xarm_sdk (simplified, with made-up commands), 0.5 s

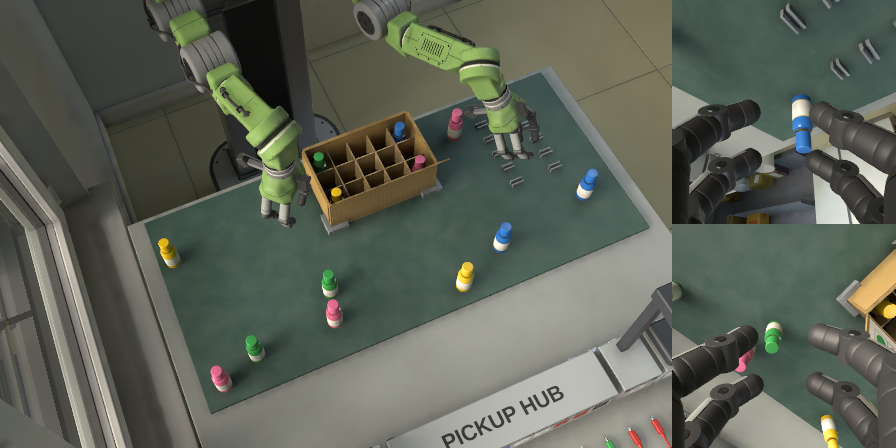R 583 -133 307, 0 -1 -100, -69 73 -1, 31, tips 19 -23 146, 18 23 147, -18 23 147, -18 -23 147. L 585 413 181, 36 36 -86, -71 70 0, 30, tips 18 23 146, 18 -23 146, -18 -23 147, -18 23 147. Base. Camera 1333 -285 1647, -45 15 -88, 39 92 -4
right.set_servo_cartesian([583.4, -133.3, 306.6, -179.7, -0.1, -136.6])
right.set_gripper_position(208)
right.move_thumb(18.7, -23.4, 146.5)
right.move_index(18.4, 23.4, 146.6)
right.move_middle(-18.4, 22.8, 146.9)
right.move_ring(-18.4, -22.6, 146.8)
left.set_servo_cartesian([585.1, 413.3, 180.9, -180.0, 30.4, -134.8])
left.set_gripper_position(204)
left.move_thumb(18.5, 23.3, 146.1)
left.move_index(18.4, -23.0, 146.1)
left.move_middle(-18.4, -22.8, 146.7)
left.move_ring(-18.4, 23.2, 146.7)
base.move(0.0, 0.0, 0.0)

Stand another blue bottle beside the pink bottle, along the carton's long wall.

right.set_servo_cartesian([583.4, -132.8, 306.7, -179.7, -0.2, -136.6])
right.set_gripper_position(210)
right.move_thumb(18.7, -23.5, 146.4)
right.move_index(18.4, 23.4, 145.9)
right.move_middle(-18.4, 22.4, 146.8)
right.move_ring(-18.4, -22.0, 147.0)
left.set_servo_cartesian([638.2, 507.0, 153.5, -180.0, 30.4, -134.8])
left.set_gripper_position(202)
left.move_thumb(18.5, 23.4, 146.1)
left.move_index(18.4, -22.2, 146.0)
left.move_middle(-18.4, -22.7, 146.8)
left.move_ring(-18.4, 23.4, 147.2)
